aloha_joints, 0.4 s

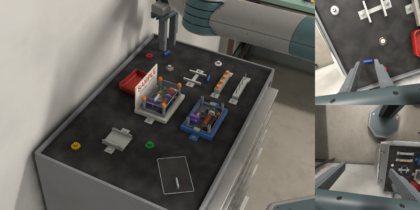R joints -42 137 78 106 -50 101 -116, 471 -225 416, 0 0 -100, 0 100 0, 128. L joints 92 13 -101 65 -84 81 -136, 733 62 46, 0 0 -100, 13 99 0, 40. Torso joints 790. Base. Camera 122 1153 858, 38 -65 -66, -85 -53 3
[1.606, 0.223, -1.761, 1.130, -1.462, 1.422, -2.379, 0.31, -0.725, 2.396, 1.363, 1.858, -0.877, 1.761, -2.027, 1.00, 0.790, 0.000, 0.000, 0.000]

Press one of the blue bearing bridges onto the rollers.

[1.602, 0.225, -1.762, 1.135, -1.468, 1.414, -2.376, 0.31, -0.725, 2.395, 1.363, 1.858, -0.877, 1.761, -2.028, 1.00, 0.790, 0.000, 0.000, 0.000]
